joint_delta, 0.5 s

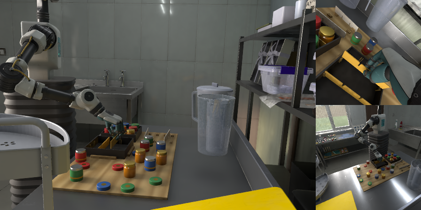R joints -30 55 109 23 -33 42, 370 -438 881, 12 5 -99, 98 -14 11, 0, tips 16 42 124, 21 56 126, 5 54 124, -10 40 66, -22 39 59. Torso joints 437. Base. Camera 315 -1646 1253, 20 96 -18, 98 -19 3

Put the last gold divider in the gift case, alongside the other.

R510483492505497477501t500513495i500494498m500494497r500500500l501500500 B500500500
